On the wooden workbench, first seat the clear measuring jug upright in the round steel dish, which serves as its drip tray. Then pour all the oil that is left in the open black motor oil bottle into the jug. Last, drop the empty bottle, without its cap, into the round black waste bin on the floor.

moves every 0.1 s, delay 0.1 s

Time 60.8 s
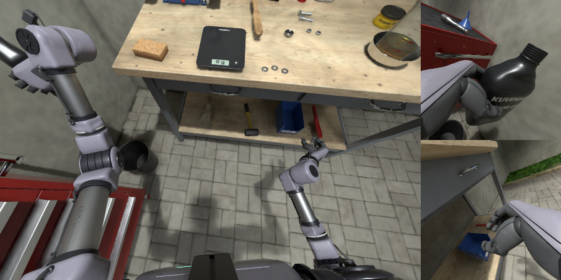C569 R621653308505552585600500494030t515524624i522569625m505569625r487570622l467571610e603637189 L365580335425549545551500586050t514487625i523423626m505422625r486422622l467428610e422603268

R500517500e502520501 L500517500e500519501
R500513500e503518501 L500512500e500516502
R500510500e502513501 L500509501e500511502
R500505500e500507500 L500506501e500506501
R500503500
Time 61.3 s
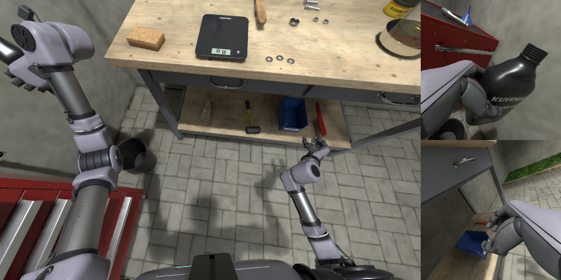C569 R621651308505552585600500494030t515524624i522569625m505569625r487570622l467571610e604637189 L365578335426549545551500586050t514487625i523423626m505422625r486422622l467428610e422603269

hold
hold
hold
hold
hold
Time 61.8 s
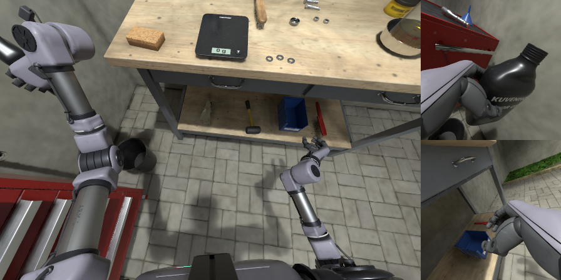C569 R621651308505552585600500494030t515524624i522569625m505569625r487570622l467571610e604637189 L365579335425549545551500586050t514487625i523423626m505422625r486422622l467428610e422604269

hold
hold
hold
hold
hold
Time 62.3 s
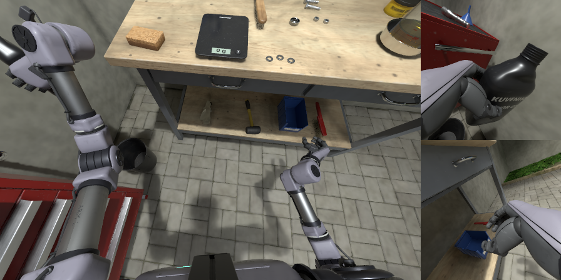C569 R621651308505552585600500494030t515524624i522569625m505569625r487570622l467571610e604638189 L365579335425549545551500586050t514487625i523423626m505422625r486422622l467428610e422604269

hold
hold
hold
L504504494500502499500
L508510488500503498500
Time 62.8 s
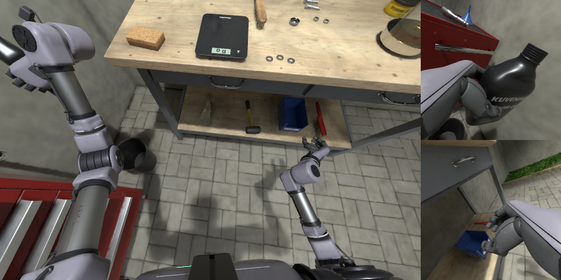C569 R621651308505552585600500494030t515524624i522569625m505569625r487570622l467571610e604638189 L365579335426549545552500586050t514487625i523423626m505422625r486422622l467428610e422604269

L513524480499505498500
L516539476498506499500
L514553476497505499500
R500500500 L510561479497502499500
L504564483497500499500
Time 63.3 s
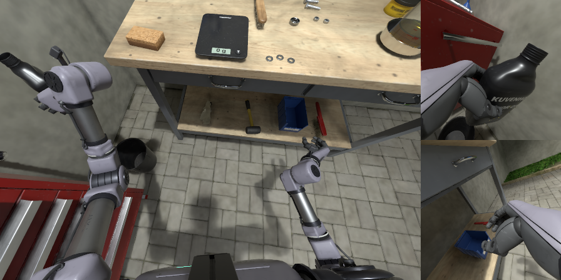C569 R621651308505552585600500494030t515524624i522569625m505569625r487570622l467571610e604637189 L372598325431553550559501581050t514487625i523423626m505422625r486422622l467428610e421619257

L500565486496499499500
L496567488497498500500
L494567489498498500500
L493567489499498501500
L492566489500497501500
